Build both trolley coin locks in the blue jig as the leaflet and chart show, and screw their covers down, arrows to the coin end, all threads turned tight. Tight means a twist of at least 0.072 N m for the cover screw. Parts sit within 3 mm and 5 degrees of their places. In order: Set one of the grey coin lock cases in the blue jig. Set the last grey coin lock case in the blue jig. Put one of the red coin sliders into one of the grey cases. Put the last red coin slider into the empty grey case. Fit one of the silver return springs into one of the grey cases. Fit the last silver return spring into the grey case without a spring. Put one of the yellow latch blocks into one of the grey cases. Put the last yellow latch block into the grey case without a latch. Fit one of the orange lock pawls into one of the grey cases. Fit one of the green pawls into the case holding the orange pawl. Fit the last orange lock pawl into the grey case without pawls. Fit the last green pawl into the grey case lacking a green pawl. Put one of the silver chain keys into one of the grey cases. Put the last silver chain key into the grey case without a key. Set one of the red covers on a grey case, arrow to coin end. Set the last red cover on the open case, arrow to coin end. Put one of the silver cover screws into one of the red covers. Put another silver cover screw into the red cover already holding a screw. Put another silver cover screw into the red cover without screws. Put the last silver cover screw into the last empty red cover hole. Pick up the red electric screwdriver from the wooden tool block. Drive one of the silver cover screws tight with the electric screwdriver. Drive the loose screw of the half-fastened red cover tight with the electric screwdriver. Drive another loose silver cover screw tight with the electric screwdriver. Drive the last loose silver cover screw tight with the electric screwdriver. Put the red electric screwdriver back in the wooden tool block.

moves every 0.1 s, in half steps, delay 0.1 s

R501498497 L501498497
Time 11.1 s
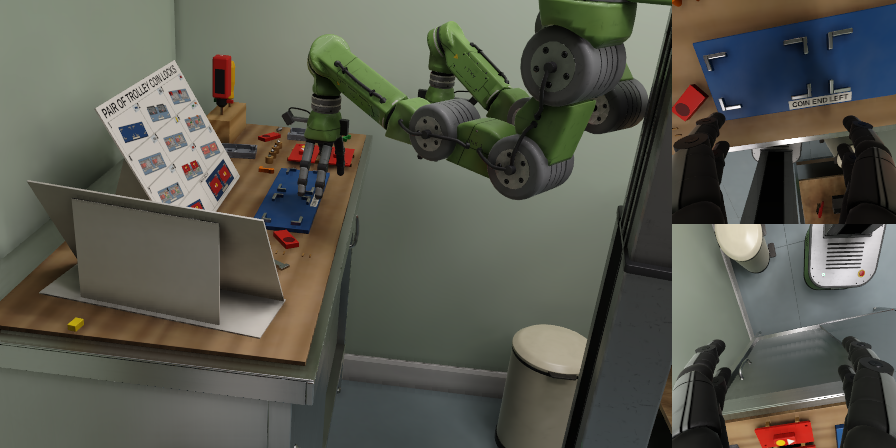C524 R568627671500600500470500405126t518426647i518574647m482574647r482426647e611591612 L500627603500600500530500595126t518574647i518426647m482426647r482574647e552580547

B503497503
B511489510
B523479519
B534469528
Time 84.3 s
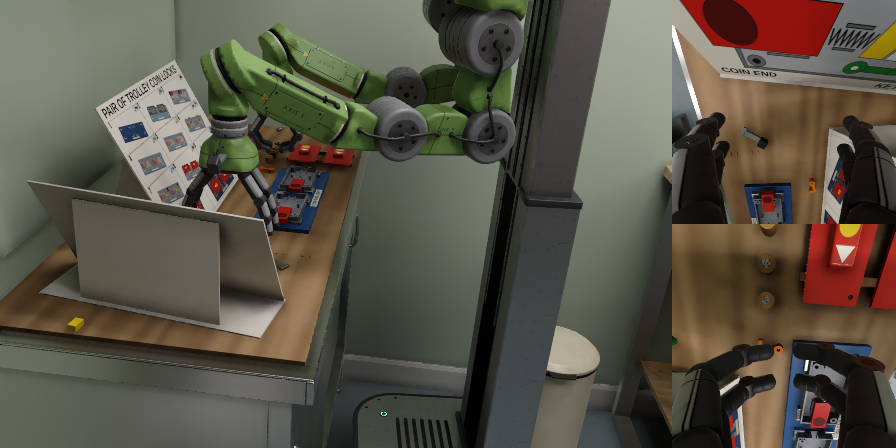C524 R471633663500600499600500498018t518483631i518517631m482517631r482483631e546592663 L461620531500600499402500519126t518574647i518426647m482426647r482574647e531583553

hold
hold
R498502508
hold
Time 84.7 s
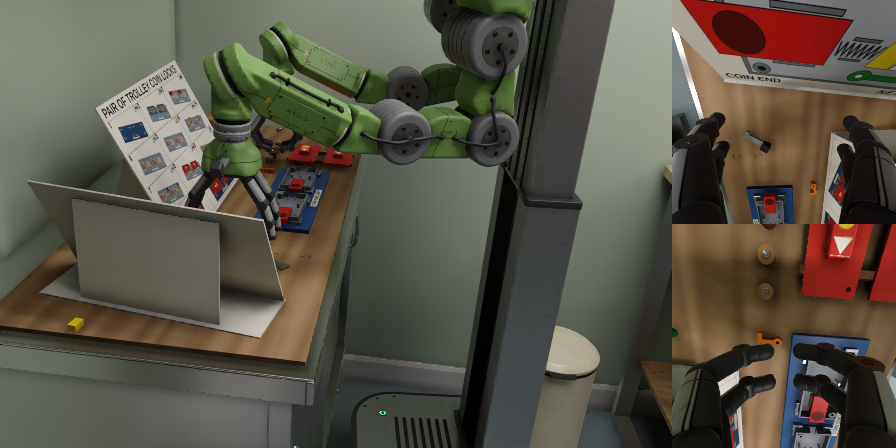C524 R472632660500600500600500498018t518483631i518517631m482517631r482483631e546592663 L463620528499600501402499519126t518574647i518426647m482426647r482574647e531583553

hold
hold
hold
hold
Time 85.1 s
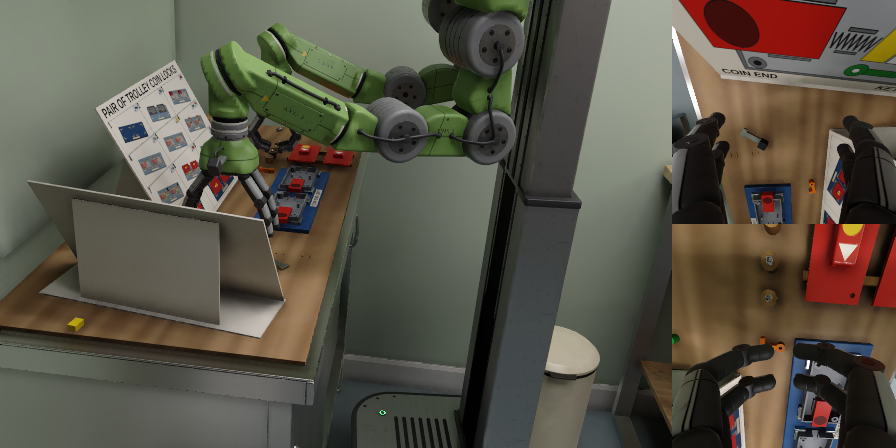C524 R471633662500600500600500498018t518483631i518517631m482517631r482483631e546592664 L461620530500600500402500519126t518574647i518426647m482426647r482574647e531583553

hold
R500500518500502500500
R501500538500504500500e494510508 Le498498500
R501500560500508500500
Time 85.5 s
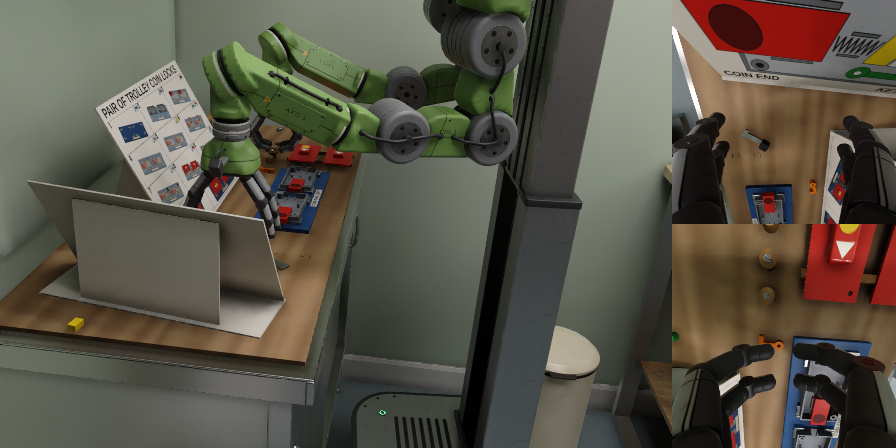C524 R472632662500600500600500498018t518483631i518517631m482517631r482483631e546592664 L462620529500600500402500519126t518574647i518426647m482426647r482574647e531583553

R504498576500512500500
R504498592500516500500
R504498598500518500500
R504500602502522500500
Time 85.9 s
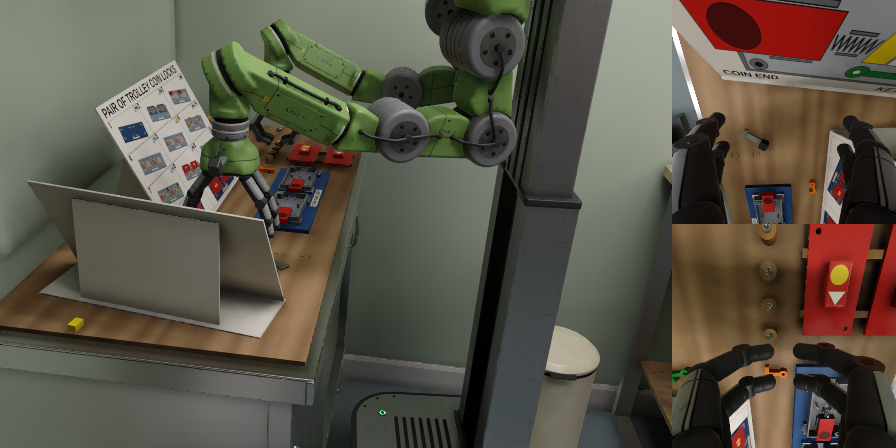C524 R472632677500600499599500490018t518483631i518517631m482517631r482483631e545593667 L462620529500600500402500519126t518574647i518426647m482426647r482574647e531583553

R504500604502522500500
R504500604502524500500
R502498602502524500500
R504498602502524500500
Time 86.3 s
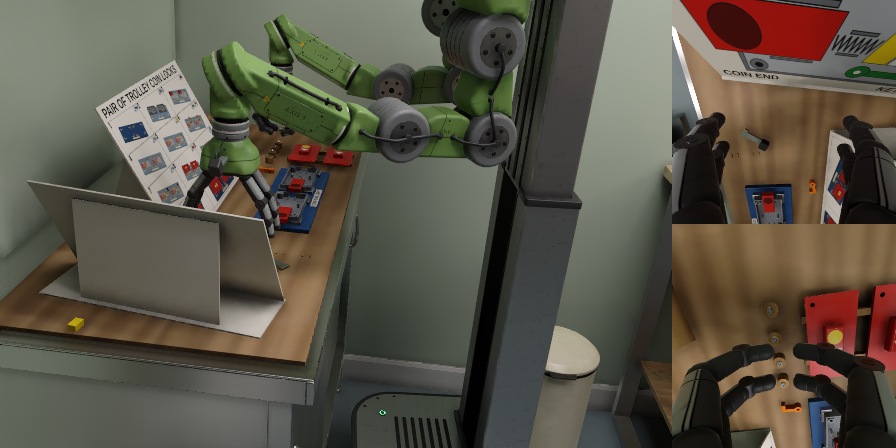C524 R472633700500600499596499472018t518483631i518517631m482517631r482483631e540592675 L462620529500600500402500519126t518574647i518426647m482426647r482574647e531583553

R504498602502524502500
R504498602502524502500
R504500602502524500500
R504502602502522500500
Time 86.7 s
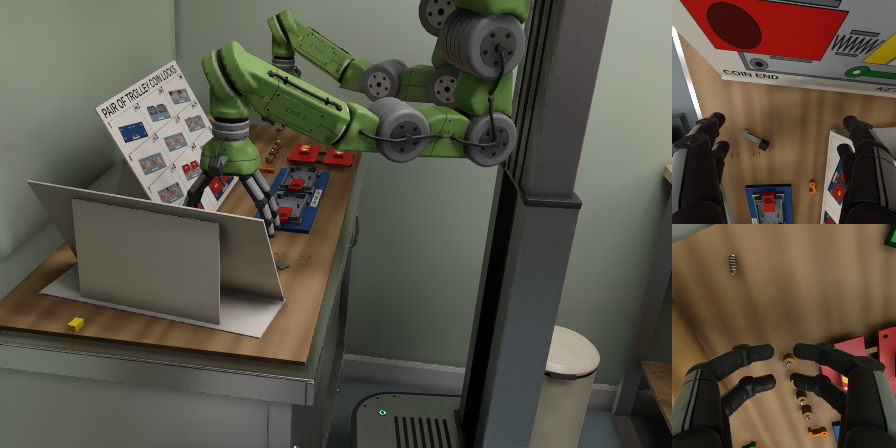C524 R472633721500600499590500456018t518483631i518517631m482517631r482483631e535591685 L462620529500600500402500519126t518574647i518426647m482426647r482574647e531583553

R502506600502522500500
R502512592502518502500
R502516584502514502500
R503516564502510502500
